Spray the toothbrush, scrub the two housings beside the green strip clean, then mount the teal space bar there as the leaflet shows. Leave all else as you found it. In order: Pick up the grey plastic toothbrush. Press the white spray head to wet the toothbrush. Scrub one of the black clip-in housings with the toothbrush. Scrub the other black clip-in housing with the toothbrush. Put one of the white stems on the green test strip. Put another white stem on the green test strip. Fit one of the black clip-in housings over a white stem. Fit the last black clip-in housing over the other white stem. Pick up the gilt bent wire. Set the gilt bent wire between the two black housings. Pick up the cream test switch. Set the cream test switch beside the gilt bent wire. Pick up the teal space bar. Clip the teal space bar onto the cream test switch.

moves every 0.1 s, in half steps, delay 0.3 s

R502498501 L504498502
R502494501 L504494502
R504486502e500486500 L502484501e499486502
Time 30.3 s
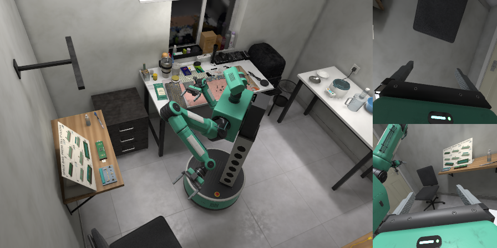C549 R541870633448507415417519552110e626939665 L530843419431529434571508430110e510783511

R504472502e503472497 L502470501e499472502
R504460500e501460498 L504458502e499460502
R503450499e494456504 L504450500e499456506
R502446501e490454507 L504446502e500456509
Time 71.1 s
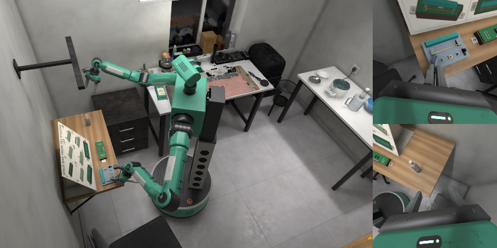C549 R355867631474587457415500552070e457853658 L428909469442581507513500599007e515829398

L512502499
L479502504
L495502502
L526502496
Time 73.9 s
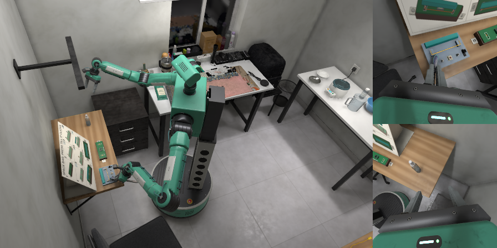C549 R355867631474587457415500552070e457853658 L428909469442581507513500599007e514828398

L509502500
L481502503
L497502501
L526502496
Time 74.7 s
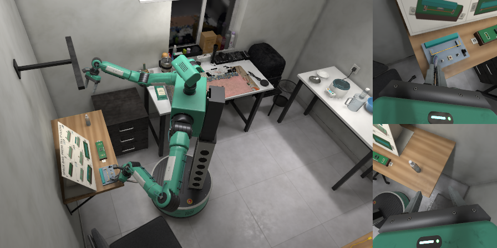C549 R355867631474587457415500552070e457853658 L428909469442581507513500599007e515828398

L509502500
L481502503
L497502501
L526502496
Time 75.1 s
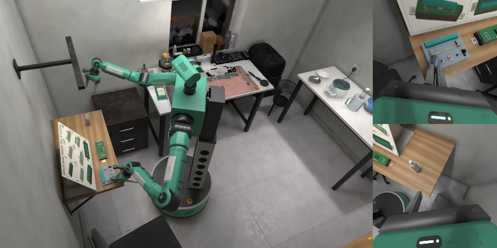C549 R355867631474587457415500552070e457853658 L428909469442581507513500599007e515829398

L516502498
L488500503
L480486504
L489472506
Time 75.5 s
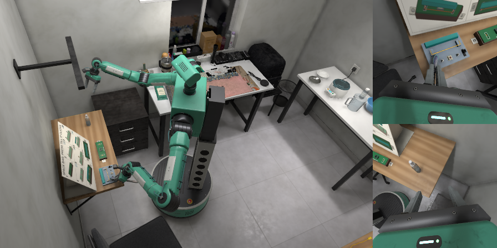C549 R355867631474587457415500552070e457853658 L428909469442581507513500599007e515829398

L495470522
L493478539
L490488552
L488492556
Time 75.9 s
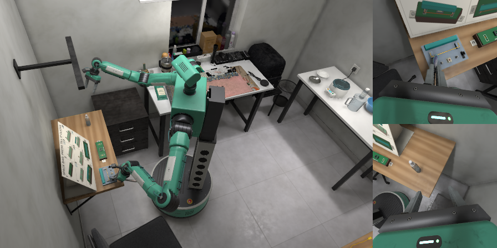C549 R355867631474587457415500552070e457853658 L426907470443582507513500599007e514830398

L492496536
hold
hold
hold
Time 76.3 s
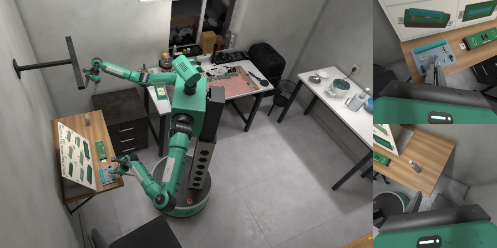C549 R355867631474587457415500552070e457853658 L423904480443582507513500599007e510841402

L494498517500504500500
L485498539499508497500
L472500566499512497500
L461500590501516498500
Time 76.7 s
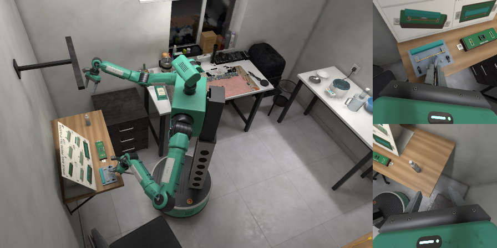C549 R355867631474587457415500552070e457853658 L423904481443582507513500599007e509843403

L458500602501520498500e427574568
L457498604498520499500e423562573
L457498604500520500500
L457498606501520498500
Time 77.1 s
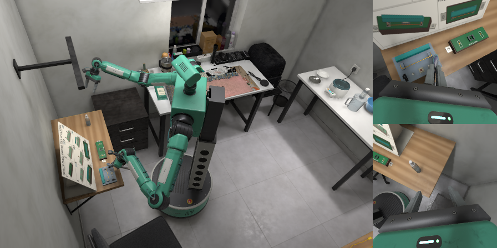C549 R355867631474587457415500552070e457853658 L417904494445583512522500598007e501855411

L455500605501520498500
L455500605500520500500
L458500602502520501500
L458498602502520501500
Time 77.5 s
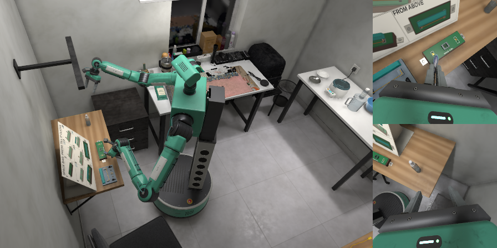C549 R355867631474587457415500552070e457853658 L407904517449583520536500593007e485867427

L456498603502520501500
L457498604502520501500e438498584
L456498603502520501500
L456498601501520503500
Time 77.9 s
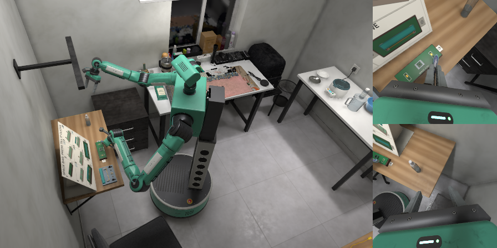C549 R355867631474587457415500552070e457853658 L396905540452583528550500587007e471873445

L458498602503520503500
L458498602504520502500
L456498601504520502500
L456498603503520503500
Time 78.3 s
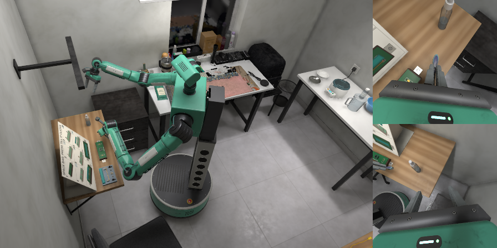C549 R355867631474586457415500552070e457853658 L386905563457583535563500578007e458872464

L456498601503520503500
L456498601505520504500
L457500599505518504500
L460502594505516504500
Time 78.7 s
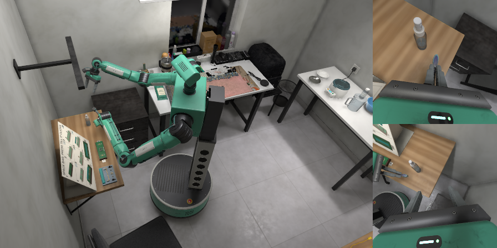C549 R355867631474586457415500552070e457853658 L376905585462582543574499567007e449869484

L470516566503512503500
L486532531501506503500
L497534507
L501526498
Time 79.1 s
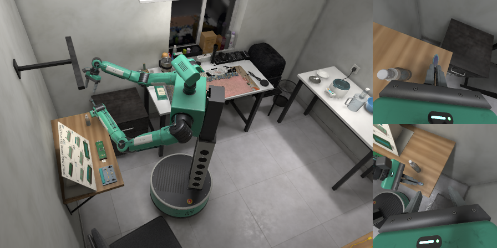C549 R355867631474586457415500552070e457853658 L366905608467580550583500555007e444861508

L502518496
L502514496
L503512497
L503510497
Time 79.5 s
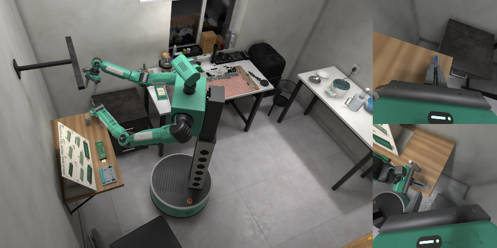C549 R355867631474586457415500552070e457853658 L364912612468579551585500553007e445861515

L502504496
L502504496
hold
hold
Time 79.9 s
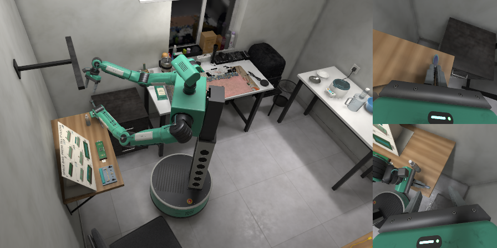C549 R355867631474586457415500552070e457853658 L364915612468579551585500553007e446861516

L502504496500500500522
hold
hold
hold
hold
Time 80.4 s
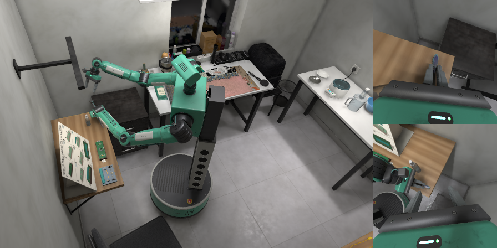C549 R355867631474586457415500552070e457853658 L364915612468579551585501553021e446861516

hold
hold
hold
hold
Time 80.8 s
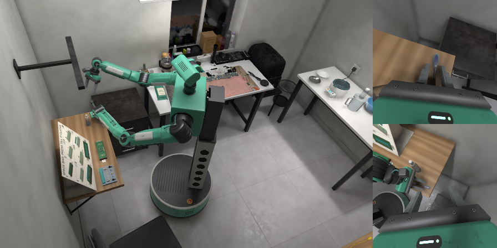C549 R355867631474586457415500552070e457853658 L364916612468579551585501553029e446861516

L502496495
hold
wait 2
L503486497
L502474495
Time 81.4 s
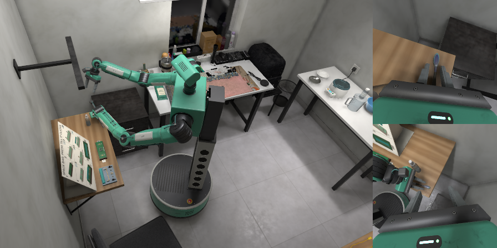C549 R355867631474586457415500552070e457853658 L364916612468579551585501553029e446862516

L506460487500498500500e487488481
L512456474499494497500
L525468441496484494500
L539486410496476489497
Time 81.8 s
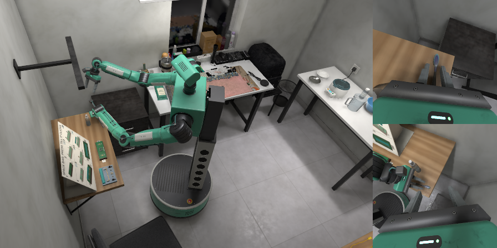C549 R355867631474586457415500552070e457853658 L364912611467579551585501553029e446861514

L543496394496472489500
L542496394496470489500
L542496394494470489500
L543496394495470491500
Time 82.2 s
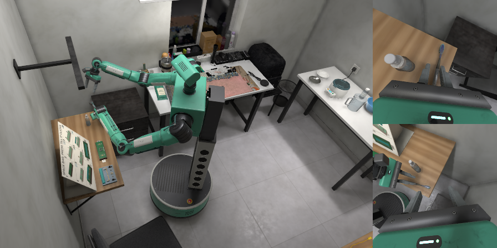C549 R355867631474586457415500552070e457853658 L370907597465582545577498564026e445864500

L544498393495470491500
L544498393495470491497e529510421
L542496394497470492500e530506424
L542496394496468494500e536508426
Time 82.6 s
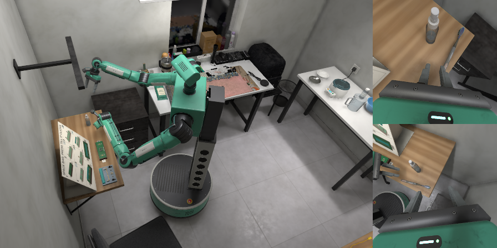C549 R355867631474586457415500552070e457853658 L379906574461586534560495580026e451870480

L543498394495468496500
L543496394495468496500
L544496393495468496500
L542496394495468496497
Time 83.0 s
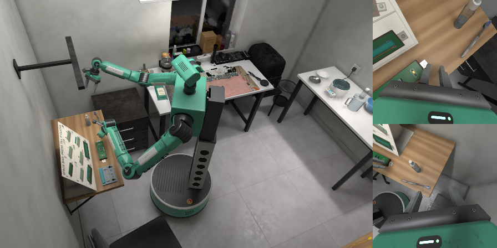C549 R355867631474586457415500552070e457853658 L388905552459588522539495592023e458872463

L542496394497468497500
L543496394496468498496e549488430
L543496394496468500500e549482430
L543496396497468501500
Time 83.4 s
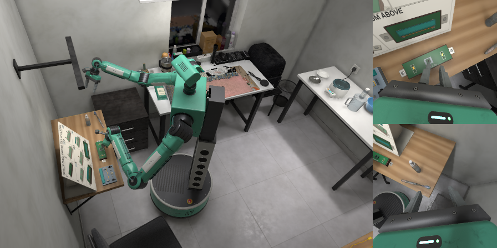C549 R355867631474586457415500552070e457853658 L397904529457590510516497599020e469873448

L543496396497470501500
L543494394497470503500
L543494394497468503497
L542494398496468505500
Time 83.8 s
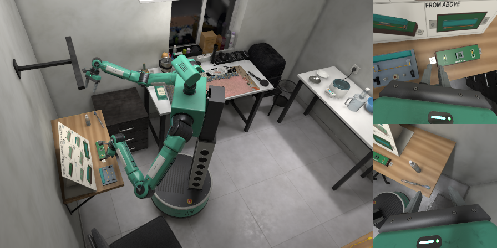C549 R355867631474586457415500552070e457853658 L406904506456590498492498600019e481869432

L538498405496470505500
L534504419498474504500e545458454
L522514451499484502500
L509524480
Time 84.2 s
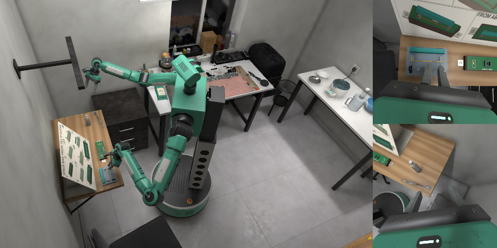C549 R355867631474586457415500552070e457853658 L415903483455588486469500595016e494862418

L503522497
L501514503
L501506503
hold
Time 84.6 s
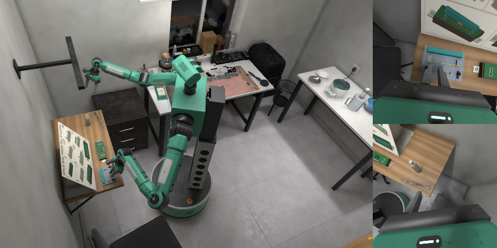C549 R355867631474587457415500552070e457853658 L419907474456588481460500592016e502856412

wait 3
L503498503
L502498505
hold
hold
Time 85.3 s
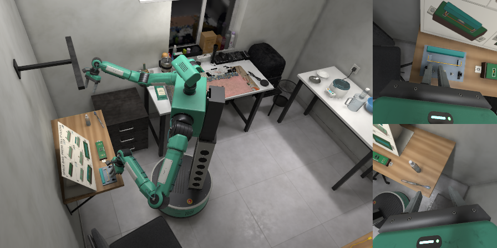C549 R355867631474587457415500552070e457853658 L419909474456588481460500592016e502857412

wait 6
L503510499
L503518499
L503520499
L503516499
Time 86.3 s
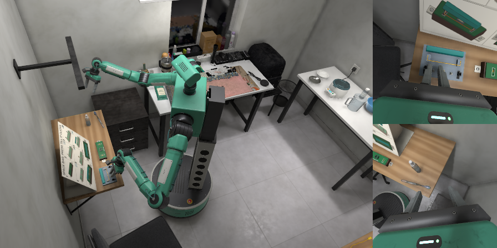C549 R355867631474587457415500552070e457853658 L419909475456588481460500592016e502858412

L502510501
hold
hold
L502496501500500500485
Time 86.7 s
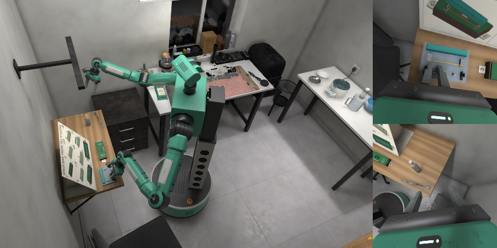C549 R355867631474587457415500552070e457853658 L419913474456588481460500592016e503859413

hold
L502498501
hold
hold
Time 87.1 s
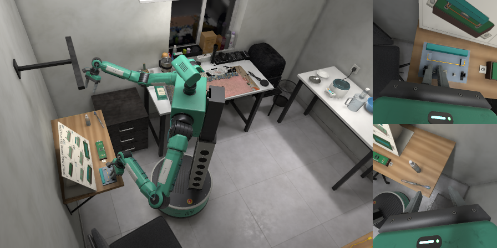C549 R355867631474587457415500552070e457853658 L419913474456588481460500592004e503859413

hold
L502494501
L502486501
L502468501
L499454508
L480460535
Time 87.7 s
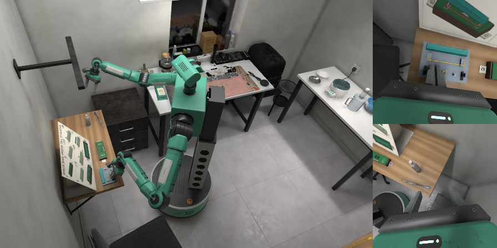C549 R355867631474587457415500552070e457853658 L419913474456588481460500592004e503859413

L461474566
L450484587
L445490593e419552586
L443492597e418542590
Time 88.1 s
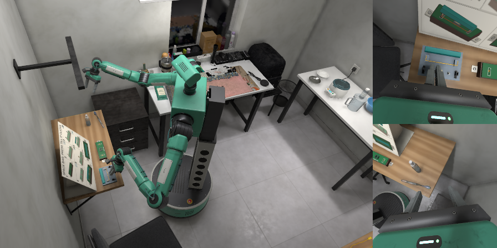C549 R355867631474587457415500552070e457853658 L417906477456588481460500592004e499860414

L443492597e422534594
L446494596e429526595
L449496589
L467510558
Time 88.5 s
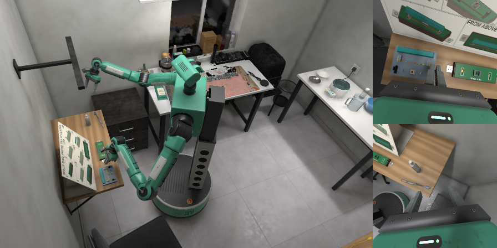C549 R355867631474587457415500552070e457853658 L405903497456588481460500592004e482871432

L489522524
L501522503
L503516499
L501508498
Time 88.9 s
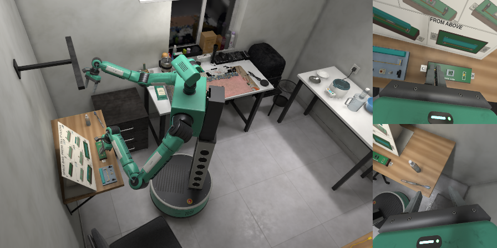C549 R355867631474586457415500552070e457853658 L394904515456588480460501592004e470876450

hold
hold
hold
hold
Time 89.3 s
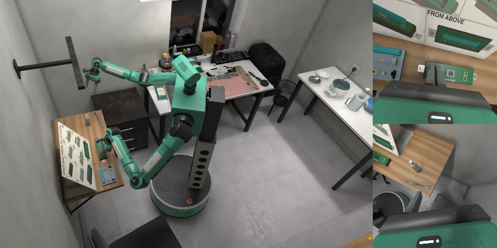C549 R355867631474586457415500552070e457853658 L394908515456588481461500592004e471877451

hold
L503498499
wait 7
L501506498
L501512498
L503514499
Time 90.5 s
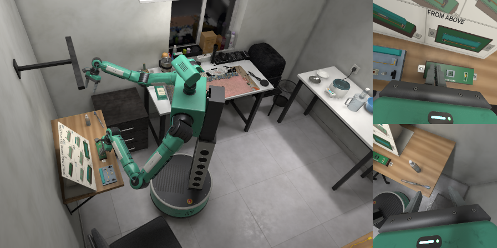C549 R355867631474586457415500552070e457853658 L394908515456588481461500592004e471877450

L502512501
L502508501
hold
hold
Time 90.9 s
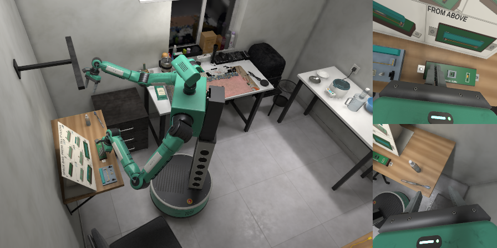C549 R355867631474586457415500552070e457853658 L394910515456588481461500592004e472877450

L503498499500500500511
hold
hold
L500498500
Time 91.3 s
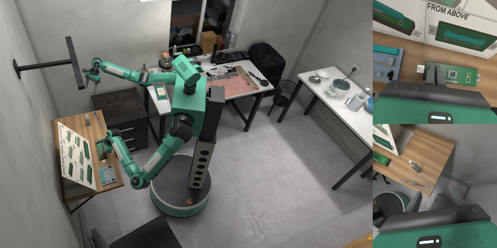C549 R355867631474586457415500552070e457853658 L394911515456588481461500592004e472878451

hold
hold
hold
L503488499
L503476499
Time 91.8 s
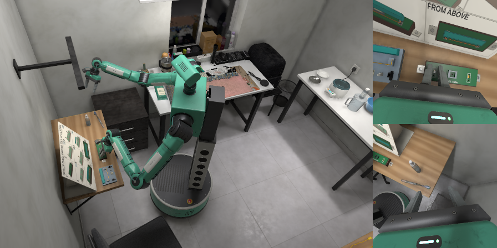C549 R355867631474586457415500552070e457853658 L394911515456588481461500592015e472878451

L507462494
L515458481
L535470452499500502500e520482452
L553488425e545480424
L561496413e561478413
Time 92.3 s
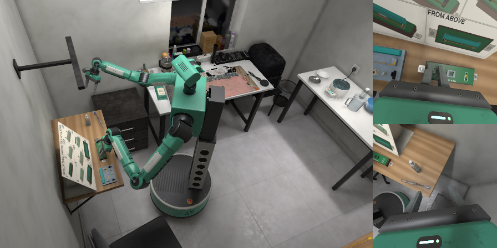C549 R355867631474586457415500552070e457853658 L394907515456588481461500592015e471877450

L561498413499500502500e567472416
L555502422
L548508434
L529518460
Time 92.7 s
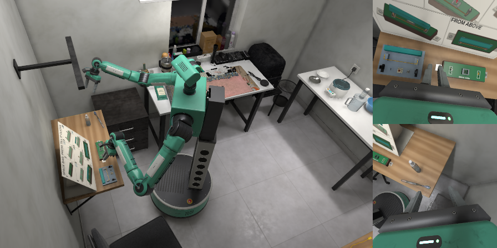C549 R355867631474586457415500552070e457853658 L404903501455587481461500592015e480873435

L511526485
L503522499
L502514501
hold
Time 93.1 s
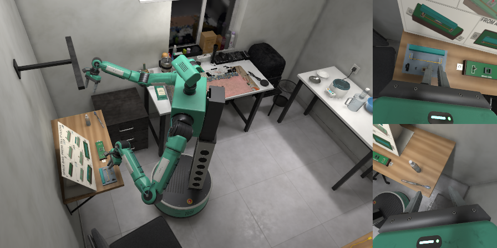C549 R355867631474586457415500552070e457853658 L414905487455587481461500592015e493867422

hold
L502498501
hold
hold
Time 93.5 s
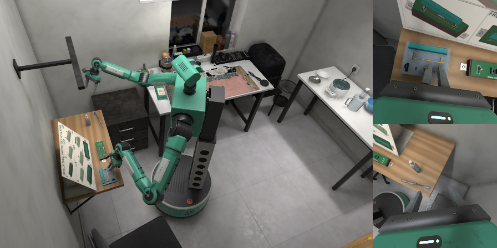C549 R355867631474586457415500552070e457853658 L414909487455587480461500592015e494867422

hold
hold
L501498503
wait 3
L504508500
L504516500
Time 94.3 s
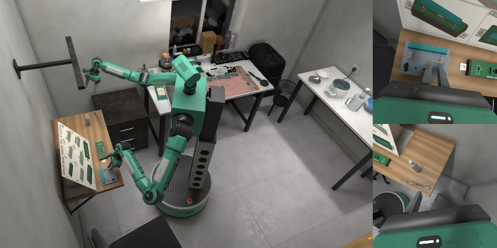C549 R355867631474587457415500552070e457853658 L414909487455587481461500592015e494868422

L504518502
L502514501
L502508501
hold
L503500499
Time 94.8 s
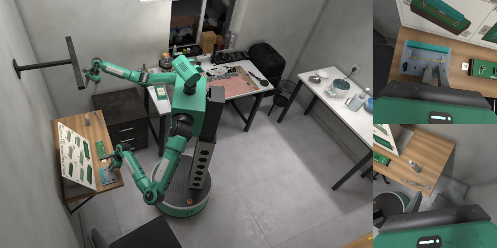C549 R355867631474587457415500552070e457853658 L414912487455587481461500592015e495868423

L503500499500500500485
hold
hold
hold
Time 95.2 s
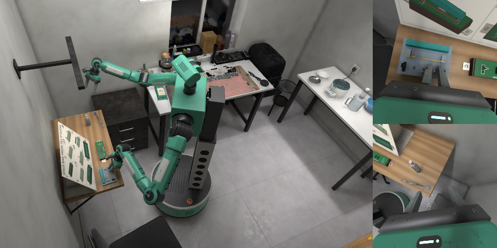C549 R355867631474587457415500552070e457853658 L414913487455587481461500592015e495869423

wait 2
L502494501
L502486501
L500468500
L497456507
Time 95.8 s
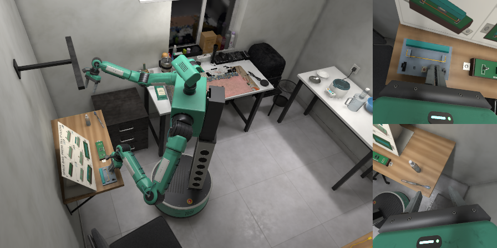C549 R355867631474586457415500552070e457853658 L414913487455587481461500592004e495869423

L482460536e459508528
L466474566
L452484586
L448492595
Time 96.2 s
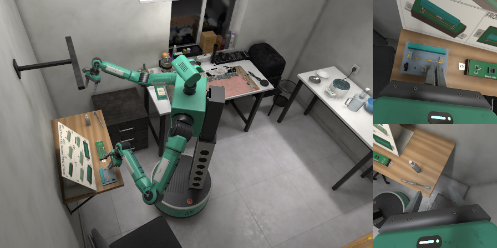C549 R355867631474587457415500552070e457853658 L413907488455587481461500592004e493868423

L447494597
L447492597
L447492597e433506595
L446494596e437500595
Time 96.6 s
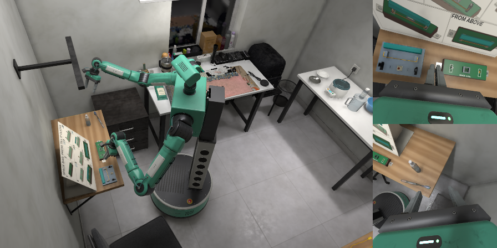C549 R355867631474587457415500552070e457853658 L402904507455587480460501592004e479875439

L446496594e444496595
L453500589e453494589
L470510557
L487520523
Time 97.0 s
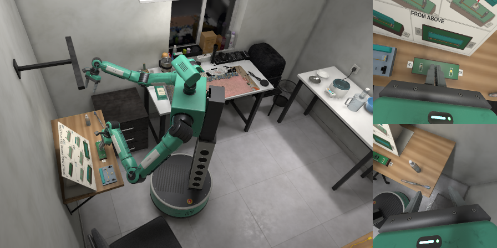C549 R355867631474587457415500552070e457853658 L390903528455587480460501592004e465877460

L499522502
L503516497
L503508497
hold
